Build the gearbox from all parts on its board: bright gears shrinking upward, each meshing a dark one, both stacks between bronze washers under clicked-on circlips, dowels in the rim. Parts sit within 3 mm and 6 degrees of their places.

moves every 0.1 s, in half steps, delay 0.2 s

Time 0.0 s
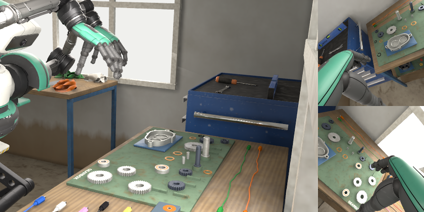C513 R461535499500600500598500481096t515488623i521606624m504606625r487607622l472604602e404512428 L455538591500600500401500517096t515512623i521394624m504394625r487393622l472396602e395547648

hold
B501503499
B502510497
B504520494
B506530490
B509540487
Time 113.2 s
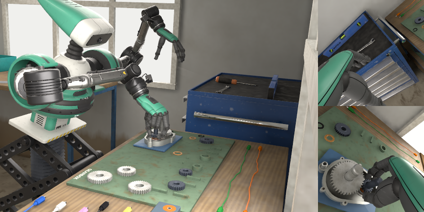C513 R503592541500600500587500451025t513525625i524566625m506564625r490543556l478542551e426546488 L514538653500600499408500538096t515512623i521394624m504394625r487393622l472396602e468546722

R500492500t501501500i499501500r500499507l501497504
R500476500l501498505
R500460500r500500504
R499450501r500500502
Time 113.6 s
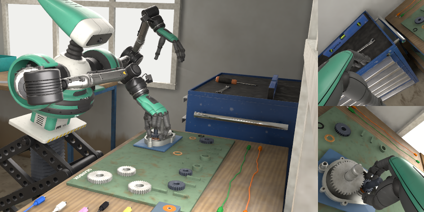C513 R504592541500600500587500451032t514522624i524570625m506570625r490540561l478540555e426546488 L514538653500600499408500538096t515512623i521394624m504394625r487393622l472396602e467546722

R499450501t501496500i500504500m500505500l500500501
R499450499t500491500i500510500m500510500r500500501
R497458491t500486500i500515500m500514500
R490472479500498500500t500485500i500515500m500515500e475486491
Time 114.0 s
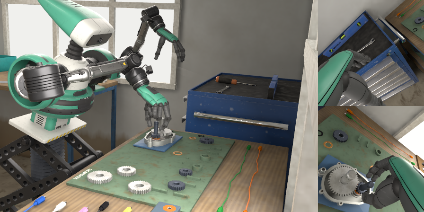C513 R503582542500600500587500451037t515521625i523572625m506573625r490540566l478539559e426542489 L514538653500600499408500538096t515512623i521394624m504394625r487393622l472396602e467546722

R480484459i500510500
R466496439500498500500
R459506423500496500500
R455512410500494500500
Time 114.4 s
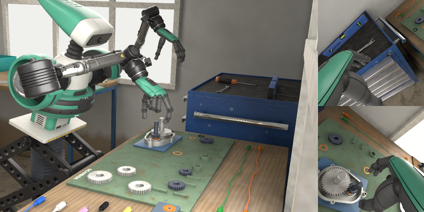C513 R502577537500600500588500452068t515506625i523589625m506589625r490540566l478539559e421540487 L514538653500600499408500538096t515512623i521394624m504394625r487393622l472396602e468546722

R454516406500494500500
R451518406500494500500
R452522407500494500500
R454522406500492500500
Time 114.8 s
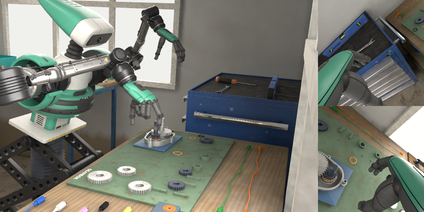C513 R493579520500600500589500455071t515504625i523590625m506590625r490540566l478539559e402546481 L514538653500600499408500538096t515512623i521394624m504394625r487393622l472396602e468547722

R454522406499492501500
R451522406499494501500
R452522407500494500500
R454524406500494500500
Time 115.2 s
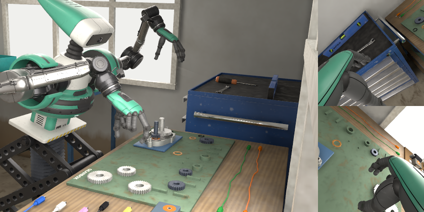C513 R483583501500600500592500460071t515504625i523590625m506590625r490540566l478539559e381552482 L514538653500600499408500538096t515512623i521394624m504394625r487393622l472396602e468547722

R455522410500494500500e443514519
R458520419e454514516
R464516431500496500500e467510512
R474510447e479506510
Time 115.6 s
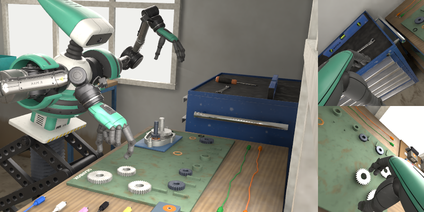C513 R473588482499600500593501464071t515504625i523590625m506590625r490540566l478539559e367555486 L514538653500600499408500538096t515512623i521394624m504394625r487393622l472396602e467546722

R484506466
R492504486
hold
R500500500
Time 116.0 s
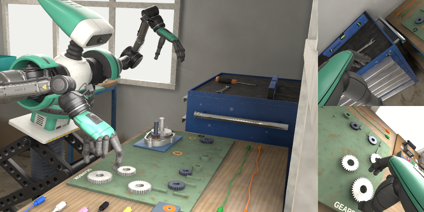C513 R467591470499600501594501466071t515504625i523590625m506590625r490540566l478539559e362556488 L513538653500600499408500538096t515512623i521394624m504394625r487393622l472396602e467546722

hold
R500504500
R499520501
R496530501
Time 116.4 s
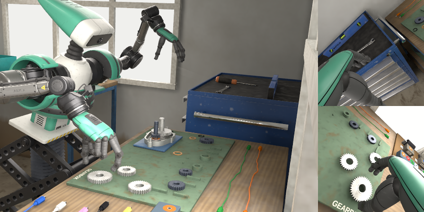C513 R467591470499600500594501466071t515504625i523590625m506590625r490540566l478539559e361557488 L514538653500600499408500538096t515512623i521394624m504394625r487393622l472396602e467546722

R496530501
R499526501
R500522500
R500518500
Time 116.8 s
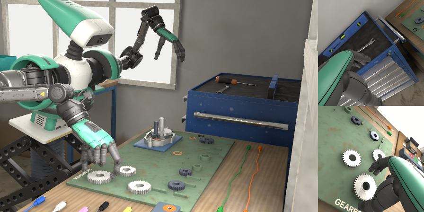C513 R466597470499600500594501466071t515504625i523590625m506590625r490540566l478539559e360557489 L514538653500600499408500538096t515512623i521394624m504394625r487393622l472396602e467546722

R500514500
Rt500503500i500495500m500496500
Rt500508500i500490500m500490500
R500504500t500510500i500488500m500488500
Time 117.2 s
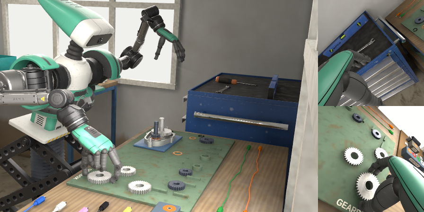C513 R467600470500600500594500466071t515504625i523590625m506589625r490540566l478539559e360557489 L513538653500600499408500538096t515512623i521394624m504394625r487393622l472396602e467546722

Rt500510500i500495500m500489500
Rt501500500i500499500m500500501
Rt501509500i500496500m500497500r500500498l501500499
Rt501519498i499492499m500493498r500500497l501500497
R497502500t501523497i499489499m500490498r500500497
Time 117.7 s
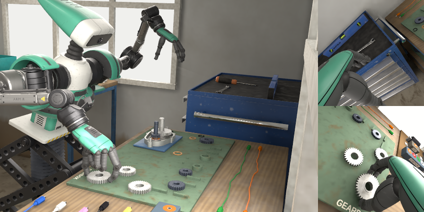C513 R467600470500600500594500466058t515508625i524581625m506582625r490540566l478539559e360557489 L514538653500600499408500538096t515512623i521394624m504394625r487393622l472396602e467546722

R497498500r500500497l501500497
R500490500t501524496i499486498m500487497r500500497
R501478501r500500497l501501498
R505466511r500500497l500500498
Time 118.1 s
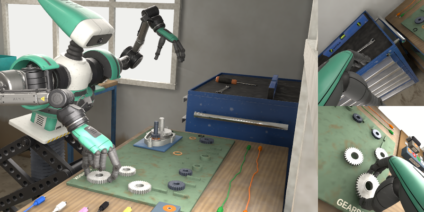C513 R466600470500600500594501466055t515511625i524581625m506582625r490540562l479539556e360557489 L514538653500600500408500538096t515512623i521394624m504394625r487393622l472396602e467546722

R515462530500498500500
R527460551500494500500m500488498r500501497l500501498
R538460571499490501500
R545460584500488500500
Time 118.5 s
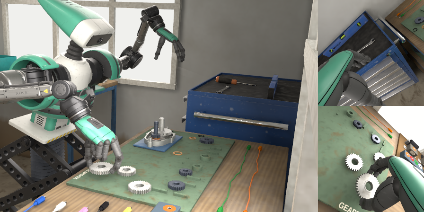C513 R468593474499600500594501466055t515510624i524580625m506581625r490540559l479539553e361556488 L513538653500600500408500538096t515512623i521394624m504394625r487393622l472396602e467546722

R548464593500486500500r500501499l500501499
R549464594500484500500
R551468596500482500500
R551468596501480499500r499501499e575478483
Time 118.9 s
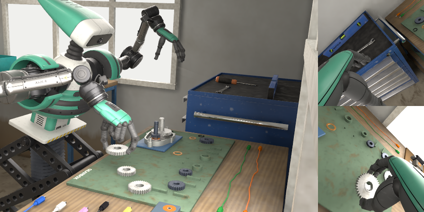C513 R478586491499600500597501475055t515510624i524580625m506581625r490542557l479541551e370554484 L514538653500600500408500538096t515512623i521394624m504394625r487393622l472396602e467546722

R551470596501480499500e575474489
R549468594500482500500e582474493
R549472597500482500500e586474497
R551470596501482499500e589470506
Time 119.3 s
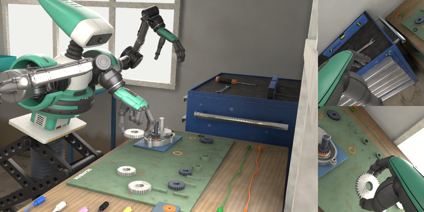C513 R489580510499600500599501488055t515510624i524580625m506581625r490542556l478542551e386550481 L514538653500600500408500538096t515512623i521394624m504394625r487393622l472396602e467546722

R551468596501482499500
R548468593501484499500
R542472584500488500500
R537476570500492500500
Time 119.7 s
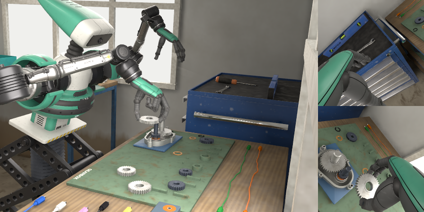C513 R499574530499600500600501501055t515510624i524580625m506581625r489542556l478542551e404545482 L514538653500600500408500538096t515512623i521394624m504394625r487393622l472396602e467546722

R527478551501494499500
R518484533
R507492516
hold
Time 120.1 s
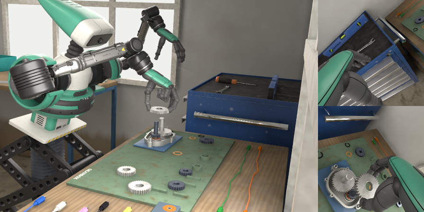C513 R506569543499600500600501507055t515510624i524580625m506581625r489542556l478542551e419541486 L514538653500600500408500538096t515512623i521394624m504394625r487393622l472396602e467546722

hold
hold
hold
R504502516500502500500
R508508534500504500500e522488512
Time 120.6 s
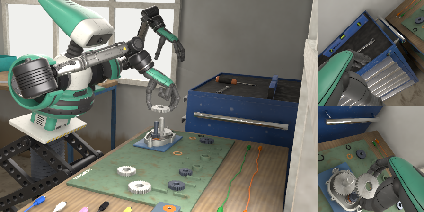C513 R507569544500600500600500507055t515510624i524580625m506581625r489542556l478542551e420540487 L514538653500600500408500538096t515512623i521394624m504394625r487393622l472396602e467546722

R509518544500504500500t503524496m500487497
R508526540
R505534526500502500500
R503534511
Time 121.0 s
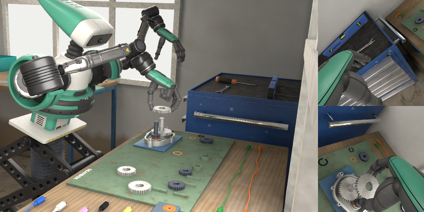C513 R508572551500600500600500504055t515510624i524580625m506581625r489542556l478542551e424539489 L514538653500600499408500538096t515512623i521394624m504394625r487393622l472396602e467546722

R500528503
R499520501
R499516501
R499518501
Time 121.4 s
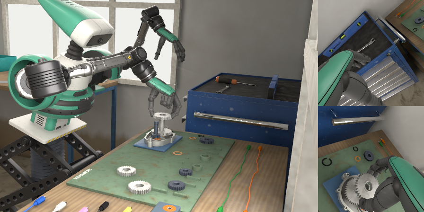C513 R509578553500600500600500504055t516510624i524580625m507581625r489542556l478542551e427541490 L514538653500600500408500538096t515512623i521394624m504394625r487393622l472396602e467546722

R500530500
R499538499t500524497
R499538499
R500530500t500518498i499490499m500491498e499506499
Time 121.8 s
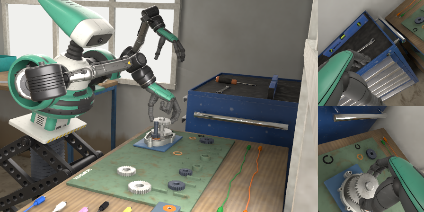C513 R509584553500600500600500504055t516510624i524580625m507581625r489542556l478542551e427543489 L514538653500600499408500538096t515512623i521394624m504394625r487393622l472396602e467546722

R500520500t501506500i500497500m500497500
R499508501t501500500i500501500m500501500
Rt501499500i500502500m500501500
Rt500499500i500502500m500502500
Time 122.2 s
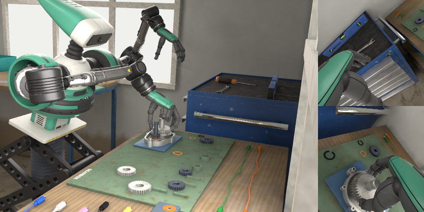C513 R509589553500600500600500504057t516509624i524580625m507581625r489542556l478542551e427545489 L514538653500600499408500538096t515512623i521394624m504394625r487393622l472396602e467546722

Rt500498500i500502500m500502500
R500500500t500495500i500506500m500506500r500499501l500499501
Rt500497500r501497503l501498503
Rt499499500r500499506l501498505
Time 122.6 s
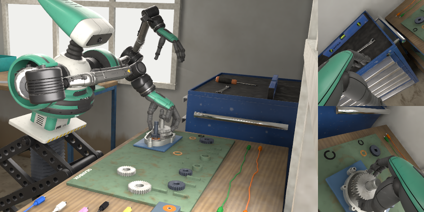C513 R509590553500600500600500504062t516507624i524583625m507584625r489542556l478542551e427545489 L514538653500600500408500538096t515512623i521394624m504394625r487393622l472396602e467546722

R499490499t499501500r500499505l500500504
R499474499l500500502
R500456500t500506500i499495500m500495500r500500504l500499504
R500446500t500511500i499489500m500489500r500500504
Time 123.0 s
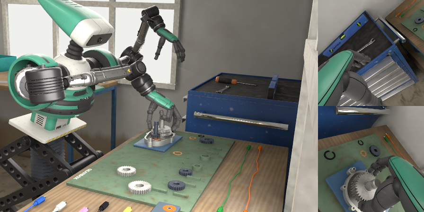C513 R509589553500600500600500504068t515505624i524588625m507588625r490540562l478540556e427545489 L514538653500600499408500538096t515512623i521394624m504394625r487393622l472396602e467546722

R501444496t500507500i500493500m500492500
R503450483t500507500i500497500m500497500r500501500l501501500
R509464463500502500500t500499500i500499500m500498500r500501500l501501500
R515480435500504500500t500503500i500497500m500496500e476498490
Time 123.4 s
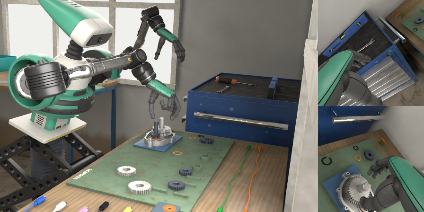C513 R509578553500600500600500504051t515513624i524579625m507579625r490540566l478539560e427542489 L514538653500600499408500538096t515512623i521394624m504394625r487393622l472396602e467546722

R520496411500506500500t500506499i500496499m500496499e469508485
R523510397500508500500t501518497i499491499m499492498r500500497l500500498e464512482
R525520393500508500500t499500500i500500501m500499500r500499500l500499500
R526528392500508500500t499496501i500502501m500502501
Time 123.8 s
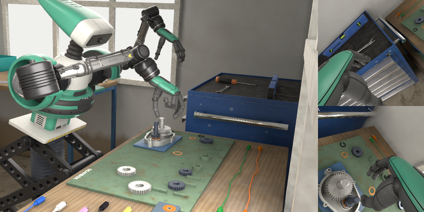C513 R512575538499600500600501500041t515519624i524575625m506575625r490541566l479539559e422541487 L514538653500600499408500538096t515512623i521394624m504394625r487393622l472396602e467546722

R526532392500510500500l500500501
R526534392499510499500
R525534393499510499500
R525534393499510499500
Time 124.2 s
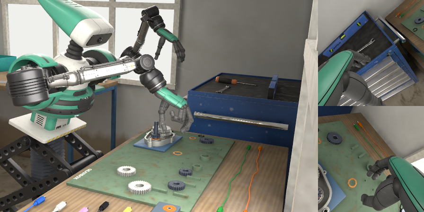C513 R517581516499600501600501494042t515519624i523576626m506576625r490540566l479539559e416546484 L514538653500600499408500538096t515512623i521394624m504394625r487393622l472396602e468547722

R524532399499508501500e503508500
R523530406499506501500
R518522421499506499500
R512518441
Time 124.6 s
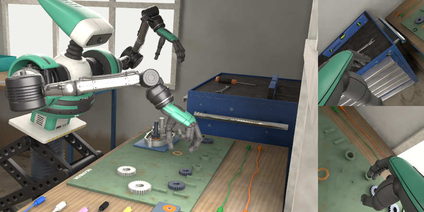C513 R522588495498600500599502488042t515518624i523576626m506576625r490540566l478539559e415549484 L514538653500600500408500538096t515512623i521394624m504394625r487393622l472396602e467546722

R509508463
hold
R500500497
hold
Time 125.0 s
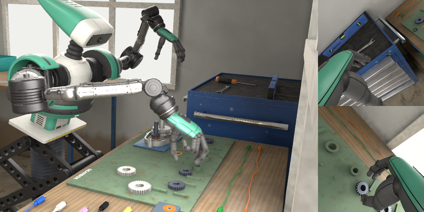C513 R525591484499600500599501486042t515518624i523576626m506576625r490540566l478539559e417551484 L514538653500600499408500538096t515512623i521394624m504394625r487393622l472396602e467546722

hold
R499514499
R497528500
R497534500
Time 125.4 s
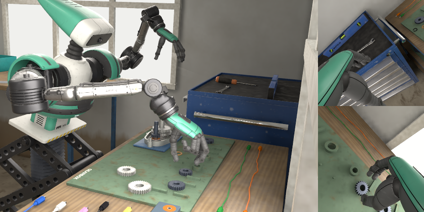C513 R525591484499600500599501486042t515518624i523576626m506576625r490540566l478539559e417551484 L514538653500600499408500538096t515512623i521394624m504394625r487393622l472396602e467546722

R499528501
R500522500
R500520500
R500514500
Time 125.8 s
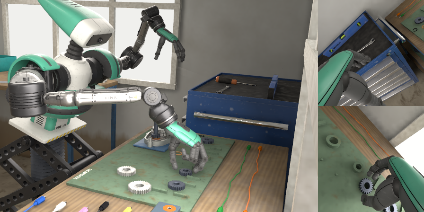C513 R525598484499600500599501486042t515518624i523576626m506576625r490540566l478539559e416553484 L514538653500600499408500538096t515512623i521394624m504394625r487393622l472396602e467546722

R500508500t500504500i500496500m500497500
Rt500510500i500491500m500492500
R500504500t500512500i500488500m500488500
Rt501504499i500497499m500498499
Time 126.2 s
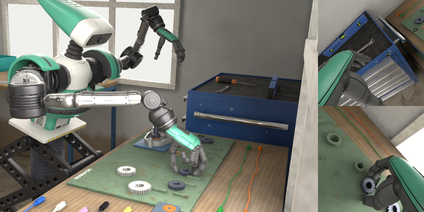C513 R525599484500600500599500486039t515520624i523575626m506574625r490540566l478539559e416554484 L513538653500600499408500538096t515512623i521394624m504394625r487393622l472396602e467546722

Rt501511497i500497498m500497498r500501498l501500498
Rt502518495i499494498m500494497r500500497
Rt502519495i499492499m500492498r500500497l501500497
Rr500500497
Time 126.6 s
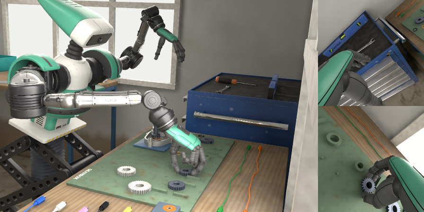C513 R525599484499600500599501486029t515525624i524569625m506569625r490540565l479539558e416554484 L513538653500600499408500538096t515512623i521394624m504394625r487393622l472396602e467546722

Ri499492498m499491497r500500497l501500498
R499502501r500500497l500500498
Rr500500497l500500498
hold
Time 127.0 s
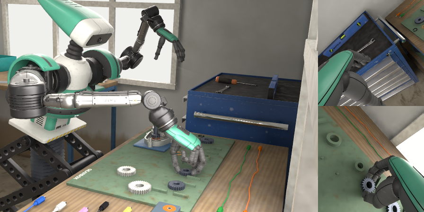C513 R525599484500600500599500486027t515526624i524568625m506569625r490540561l479539555e416554484 L513538653500600499408500538096t515512623i521394624m504394625r487393622l472396602e467546722

Rr500501498l500501498
R500502500
hold
Rr500501498l500501499
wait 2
R500500500t501517495r499502499l500501499
R500496500
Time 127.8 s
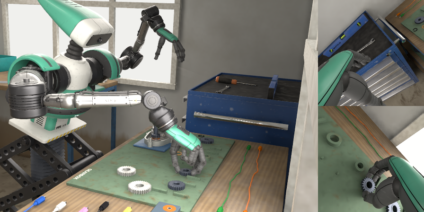C513 R525599484499600500599501486027t515526624i524569625m506568625r490542556l478541551e416554484 L514538653500600499408500538096t515512623i521394624m504394625r487393622l472396602e467546722

R499484501
R499470504500502500500
R493460518500504500500e497478500
R487456538500506500500
R475456563500510500500
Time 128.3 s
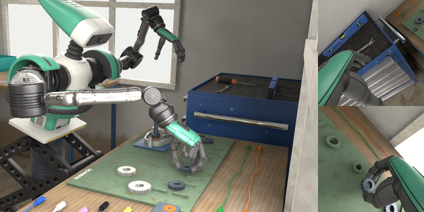C513 R524596484499600500599501485027t515527624i524569625m505569625r490543556l478542551e416553484 L514538653500600500408500538096t515512623i521394624m504394625r487393622l472396602e467546722

R469456583500516500500
R464458593500522500500
R464458596500524500500
R463462600501526501500
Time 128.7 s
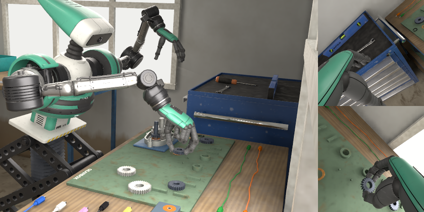C513 R519587498500600500597500476027t515527624i524569625m505569625r490543556l478542551e414549483 L514538653500600500408500538096t515512623i521394624m504394625r487393622l472396602e468546722

R464462601501528501500e525468512
R463464600499528501500
R464464598499526501500
R467464590500520500500
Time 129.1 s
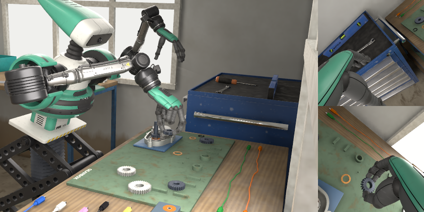C513 R512579518500600500591500458027t515527624i524569625m505569625r490543556l478542551e415544484 L514538653500600500408500538096t515512623i521394624m504394625r487393622l472396602e467546722

R472468580501516501500
R478474560501510501500
R485480542500506503500
R493488521
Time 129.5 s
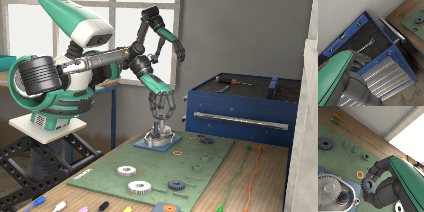C513 R506573535501600500584499446027t515527624i524569625m505569625r490543556l478542551e423538488 L514538653500600500408500538096t515512623i521394624m504394625r487393622l472396602e467546722

hold
hold
R499500499
R499502501
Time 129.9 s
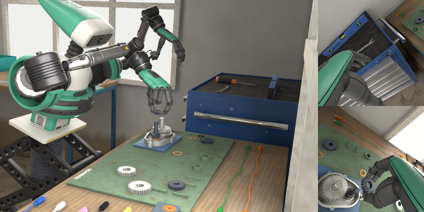C513 R505571539500600500583500445027t515527624i524569625m505569625r490543556l478542551e426536491 L514538653500600500408500538096t515512623i521394624m504394625r487393622l472396602e467546722

R494510511
R493522518e503496503
R493530515e501504499
R496530507e501508499
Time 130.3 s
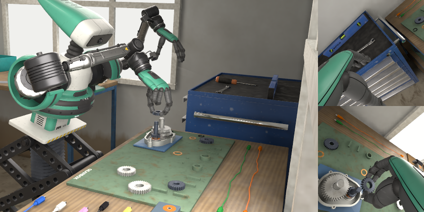C513 R504572541500600500583500445027t515527624i524569625m505569625r490543556l478542551e427536491 L514538653500600499408500538096t515512623i521394624m504394625r487393622l472396602e467546722

R497528503
R500520500
R500518500
R500520500
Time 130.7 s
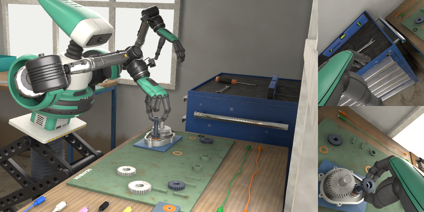C513 R503578542499600500583500445027t515527624i524569625m505569625r490543556l478542551e427537491 L514538653500600500408500538096t515512623i521394624m504394625r487393622l472396602e467546722

R499530501
R499538501
R500538500t500517495m501492497
R500532500t500513497i499494499m501494498
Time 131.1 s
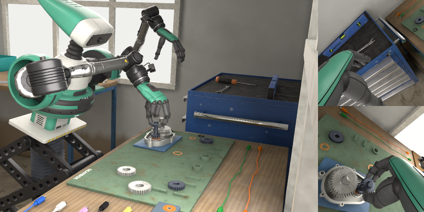C513 R503584542500600500583500445027t515527624i524569625m505569625r490543556l478542551e427540490 L514538653500600499408500538096t515512623i521394624m504394625r487393622l472396602e467546722

R499520499t500504499i500498499m500498499
R499510499t501499500i500501500m499500500
Rt501499500i500501500m499501500
Rt501499500i500502500m499502500
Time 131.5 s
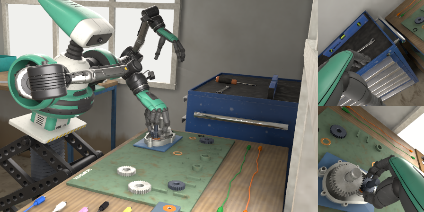C513 R503589542500600499583500445029t514526624i524569625m506569625r490543556l478542551e428543490 L514538653500600499408500538096t515512623i521394624m504394625r487393622l472396602e467546722

Rt500498500i500503500m500503500
Rt500497500i500503500
R499496501t500498500i500501500
R499480501t500498500i500501500r500499502l500499501
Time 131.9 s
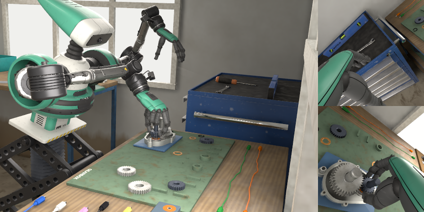C513 R503590542500600500583500445034t514523624i524572625m505572625r490543556l478542551e428543490 L514538653500600499408500538096t515512623i521394624m504394625r487393622l472396602e467546722

R500464500t500496500i500502500m500503500r500498506l501498505e496480501
R500452500t501491500i500508500m501508500r500499504l500498504
R500450497t501486500i500513500m501513500r500497504l501499506
R499458482r500498504l501499504
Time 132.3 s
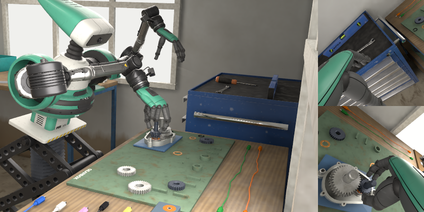C513 R503585542500600500583500445040t514520624i524574625m506575625r490541560l478540554e427541490 L514538653500600500408500538096t515512623i521394624m504394625r487393622l472396602e467546722

R495472460500502500500l501499504
R493488432500504500500
R492498411500508500500r500501502l500500501
R489510397500510500500e435520473
